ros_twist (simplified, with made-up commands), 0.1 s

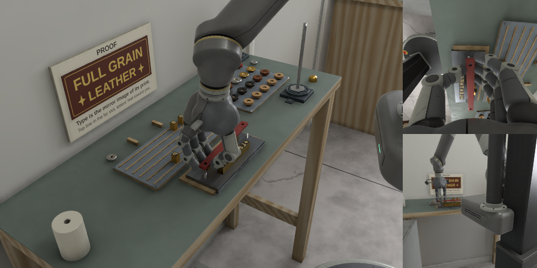R 520 135 64, 10 -7 -99, 93 -34 11, 14, tips 0 -18 174, 30 17 178, 0 19 179, -30 21 181. Base. Camera 333 833 631, 23 -79 -57, -97 -26 -3

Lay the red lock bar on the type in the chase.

twist: {linear: {x: 0.000, y: 0.000, z: 0.000}, angular: {x: 0.00, y: 0.00, z: 0.00}}
gripper: {position: 0.000}
thumb: {thumb_x: 0.000, thumb_y: 0.000, thumb_z: 0.000}
index: {index_x: 0.000, index_y: 0.000, index_z: 0.000}
middle: {middle_x: 0.000, middle_y: 0.000, middle_z: 0.000}
ring: {ring_x: 0.000, ring_y: 0.000, ring_z: 0.000}
cmd_vel: {linear: {x: 0.000, y: 0.000}, angular: {z: 0.00}}
